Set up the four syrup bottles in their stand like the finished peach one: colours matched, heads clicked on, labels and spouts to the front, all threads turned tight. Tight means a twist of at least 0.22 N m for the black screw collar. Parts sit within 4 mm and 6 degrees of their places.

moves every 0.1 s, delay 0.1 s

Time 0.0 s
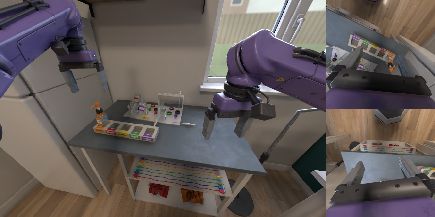C530 R547560315500600500400500491094e612537274 L434537348500600500400500491094e433522274 E495531

hold
R500498500 L500498500
R500493500e500494500 L500494500e500494500
R500486500e500486500 L500487500e500486500
R500478500e500478500 L500478500e500478500
R500472499e499472499 L500471499e501476503
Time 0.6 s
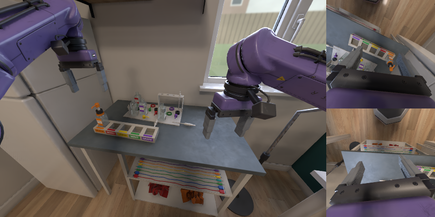C531 R547559315500600500400500491094e612535273 L434537348500600500400500491094e433521274 E495531

R500467499e498470498 L500466500e502478507
R500468500e498470499 L500468500e502477505
R500470500e499471500 L500470501e502476504
R500473500e500472500 L500472500e501473501
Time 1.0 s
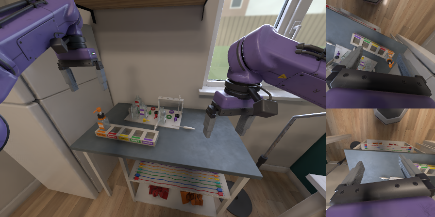C530 R547558315500600500400500491094e612535273 L434535348500600500400500491094e434522276 E495531

R500473500e500472500 L500472500e500473500
R500473500e500472500 L500472500e500472500
R500472500e500472500 L500472500e500472500
R500473500e500473501 L500473500e500471499
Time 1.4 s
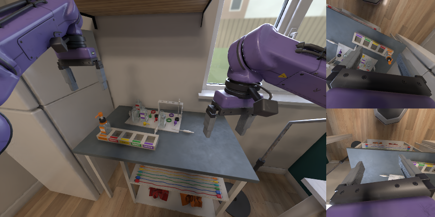C530 R547558315500600500400500491094e611534273 L434535348500600500400500491094e434522276 E495531

R500472500e500473500 L500472500e500472500
R500473500e500473500 L500472500e500472500
R500472499e500472500 L500472500e500472500
R500473499e500473500 L500473500e499471499
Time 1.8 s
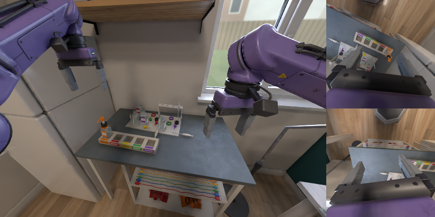C530 R547558315500600500400500491094e612536273 L434535348500600500400500491094e434523276 E495531

R500475500e501474501 L500475500e499470497
R500480500e502477502 L500479500e497468493
R500486500e502484502 L500486500e498476494
hold
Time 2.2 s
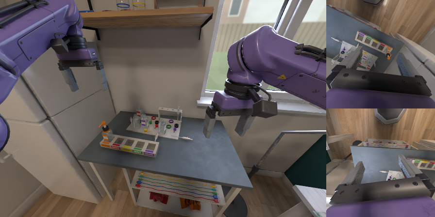C530 R547559315500600500400500491094e612536273 L434536348500600500400500491094e433521274 E495531

R500497500
hold
hold
L499500494
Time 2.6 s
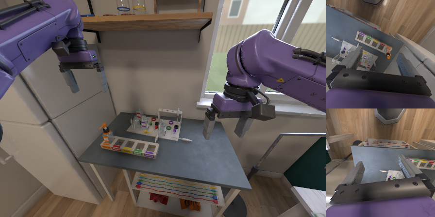C530 R547560315500600500400500491094e612537274 L434537348500600500400500491094e433522274 E495531

L499499486
L498499474
L498499463
L498499452
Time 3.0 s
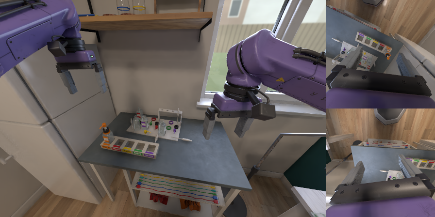C531 R547560315500600500400500491094e612537273 L433537343500600500400500491094e431516265 E495531

L498500446e476480441
L498500446499500500500e452495452
L498500450e436510467
L497499454e431520479
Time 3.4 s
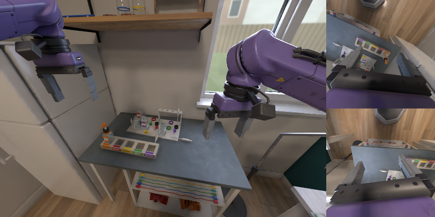C530 R547560315500600500400500491094e612537274 L433537327500600500400500491094e418513248 E495531

L496499456500500500500e438524484
L497499458e450524487
L498499465e464520491
L500499475e478514495
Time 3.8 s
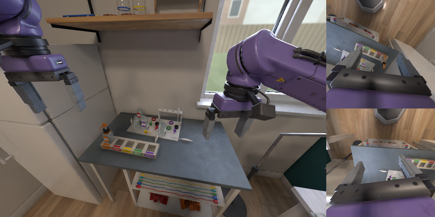C530 R547560315500600500400500491094e613537273 L433537312500600500400500491094e401520243 E495531

L499499487
hold
hold
hold
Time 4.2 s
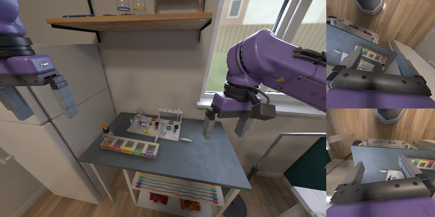C530 R547560315500600500400500491094e612537274 L432537308500600500400500491094e398522242 E495531

hold
hold
B500500505
B500500514
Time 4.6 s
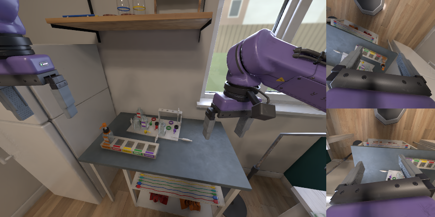C530 R547560315500600500400500491094e612537274 L432537308500600500400500491094e398522242 E495531

B500500527
R498500500 B500500540
L498500499 B500500551
B500500560
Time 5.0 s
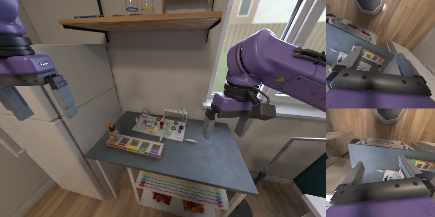C530 R547560315500600500400500491094e612537273 L432537308500600500400500491094e398522242 E495531

B500500568
L499500499 B500500575
B500500580
R499500500 B500500582
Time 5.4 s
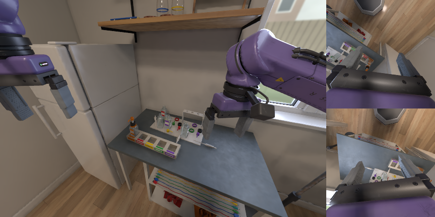C530 R546560315500600500400500491094e610537277 L432537307500600500400500491094e397522239 E495531

B500500582
B500500581
B500500578
B500500573
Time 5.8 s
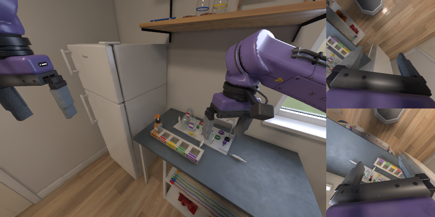C530 R546560315500600500400500491094e611537277 L432537307500600500400500491094e397522239 E495531

B500500565
B500500556
B500500546
B500500535
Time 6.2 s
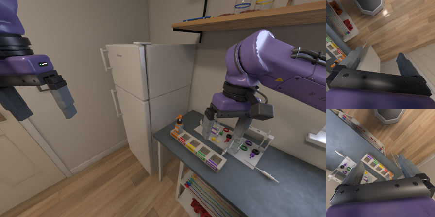C530 R546560315500600500400500491094e611537275 L432537307500600500400500491094e398522240 E495531

R502500500 L502500500 B500500523
L502500501
R502500499 B505500502
B515500499
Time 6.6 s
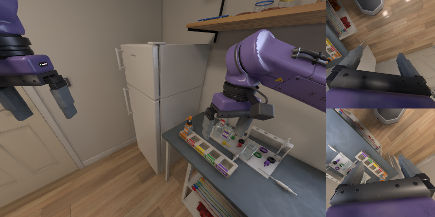C530 R547560315500600500400500491094e612537274 L432537308500600500400500491094e398522243 E495531

R501500501 L501500502 B528500499
B540500499
B550500500
B558500500
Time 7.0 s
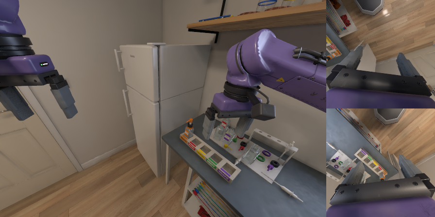C530 R547560315500600500400500491094e612537277 L432537308500600500400500491094e398522246 E495531

B564500500
B567500500
B569500500
B568500500
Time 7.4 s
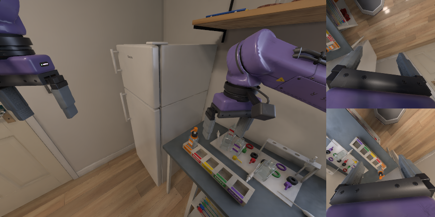C530 R547560315500600500400500491094e612537277 L432537308500600500400500491094e398522246 E495531

B565500500
B560500500
B552500500
B543500500
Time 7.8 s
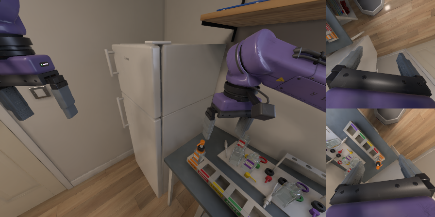C531 R547560315500600500400500491094e612537275 L432537308500600499400500491094e398522244 E495531

B532500500
B520500500
B508500498
L501498496501500500500 B501500490
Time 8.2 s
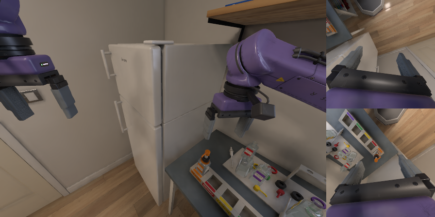C531 R547560315500600499400500491094e612537272 L432537308500600499400500491094e398521241 E495531

B499500474
B499500456
R503501501 B500500442
B500500433
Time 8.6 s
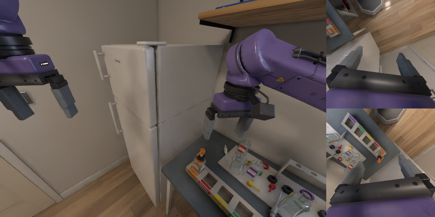C530 R547560315500600500400500491094e614537272 L432537308500600500400500491094e399522245 E495531

L502500501 B501500429
B500500430
B500500436
B500500447
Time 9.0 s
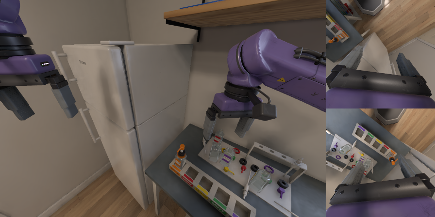C530 R547560315500600500400500491094e613537271 L433537308500600500400500491094e398522245 E495531

B500500462
R498500501 B500500480
L498500500
L497500498
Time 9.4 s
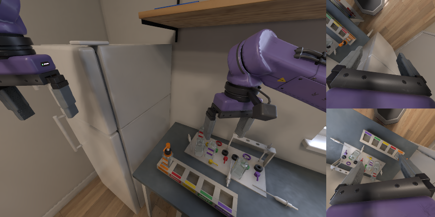C530 R547560315500600500400500491094e612537273 L433537308500600500400500491094e398522242 E495531

hold
hold
L501500500
hold
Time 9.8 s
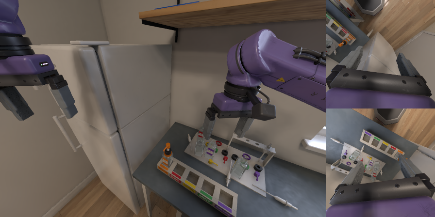C530 R547560315500600500400500491094e612537273 L432537308500600500400500491094e398522242 E495531

hold
hold
E497501
E479510
E449523
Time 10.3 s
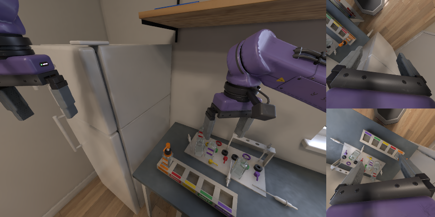C530 R547560315500600500400500490094e612537274 L432537307500600500400500491094e398522242 E495531

E416538
E394548
E392549
E412540
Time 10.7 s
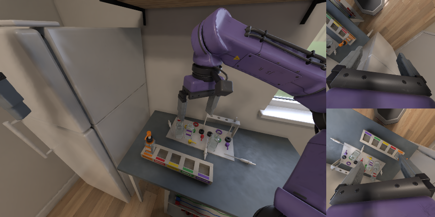C538 R523558325500600500407500464094e597535303 L414535287500600500406500465094e399519215 E480538

hold
hold
hold
hold
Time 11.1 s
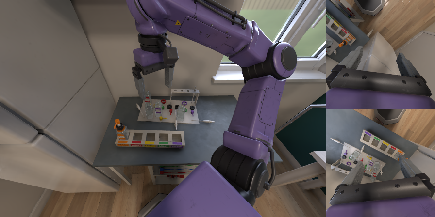C545 R494555329500600500421500438094e572532329 L402532261500600500421500439094e408517187 E463546

hold
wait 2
R497510510500498500500
R493521521500495500500
R487537538500492500500
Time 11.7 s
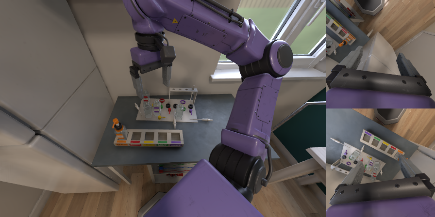C545 R493557330500600500422500437094e571534331 L402532260500600500421500438094e409517186 E462546

R483548551500489500500e487532526
R480556560500487500500e484538528
R479559563500486500460e482540526
R479559564500486500460e480539523
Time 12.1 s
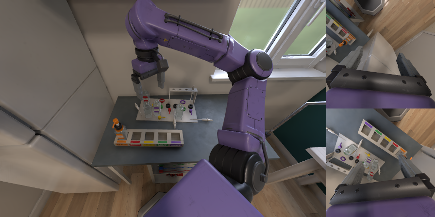C546 R488569343500600500429500429094e567541337 L402532260500600500421500438094e409517186 E462546

R480559564501486500460
R480559564501486500486
R480560564501486501500
R479562562501486501500e470536513
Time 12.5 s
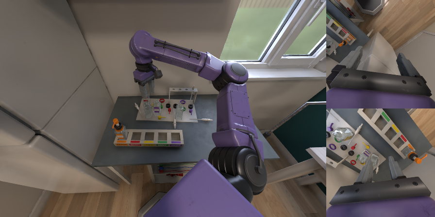C546 R481591366501600499443500418044e558556345 L402532260500600500421500438094e409517186 E462546

R480563560501487501500e467536511
R483561551501489500500e471535507
R487556542502491500500e474530505
R491544527502494501500
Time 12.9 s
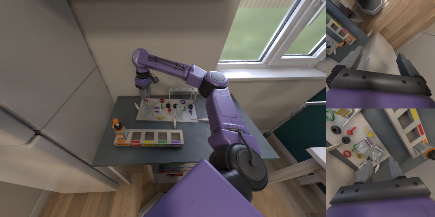C546 R474611385501600499455499411044e547567348 L402532260500600500421500438094e409517186 E462546

R495531516501496501500
R497518507501498501500
R499510503
R499505501
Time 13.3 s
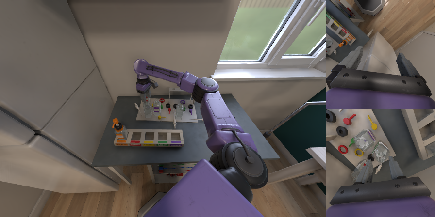C546 R473621390500600499459500409044e545570348 L402532260500600500421500438094e409517186 E462546

hold
hold
hold
R500509498
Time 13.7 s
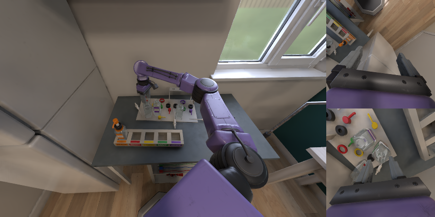C546 R472622391500600500459500409044e545571348 L402532260500600500421500438094e409517186 E462546

R500519498
R500524498
R500523499
R500516500
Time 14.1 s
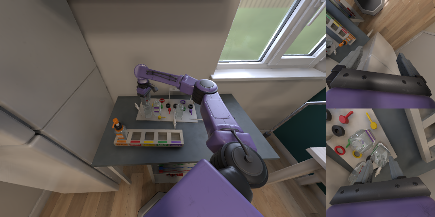C546 R472628390500600500459500409044e545573349 L402532260500600500421500438094e409517186 E462546

R501511500
hold
hold
hold
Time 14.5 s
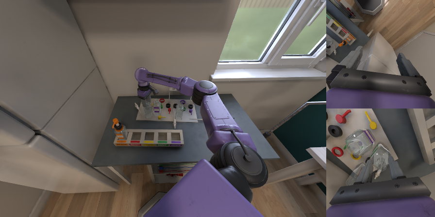C546 R473631390500600500459500409044e545574349 L402532260500600500421500438094e409517186 E462546

hold
R499500500500500500478
hold
hold
hold
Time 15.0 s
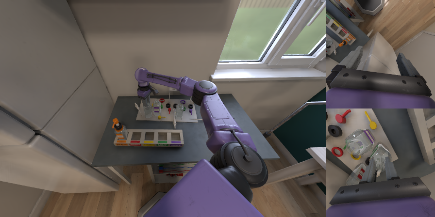C546 R472631390500600500459500409027e545574349 L402532260500600500421500438094e409517186 E462546

R501491498500502500495e503500500
R501477495500505500500
R505463482499516501500
R509455462498534502500
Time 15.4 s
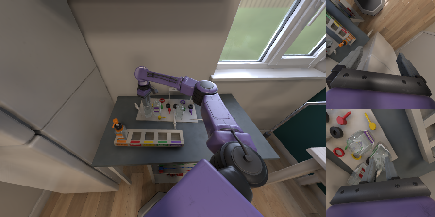C546 R473626388500600500454500411027e547572348 L402532260500600500421500438094e409517186 E462546

R515459443496551502500e540475495
R519469432495562502500e546478492
R523480429493566502500e546483490
R527486430493568501500e547485487
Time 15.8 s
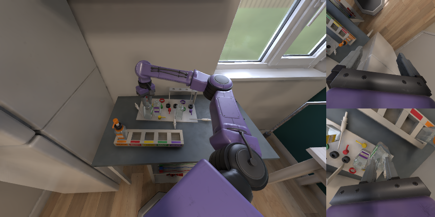C546 R478614370496600497411495454027e560564347 L402532260500600500421500438094e409517186 E462546

R533489434492568500500e549489484
R542489439491568499500e555494479
R549495449491564499500e556505476
R553506461491557499500
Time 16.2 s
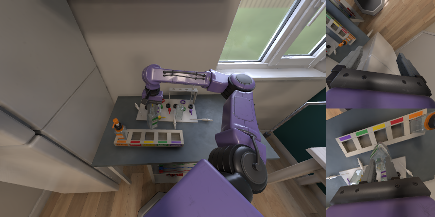C546 R491611350492599493404494527027e578562341 L402532260500600500421500438094e409517186 E462546

R546517474493544499500
R530522485495527499500
R515520493497513499500
R504515497
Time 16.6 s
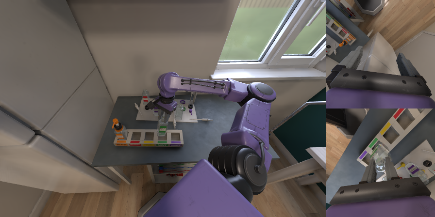C546 R502617343490599490422498562027e590568334 L402532260500600500421500438094e408517186 E462546

hold
R500504499
hold
R501500500
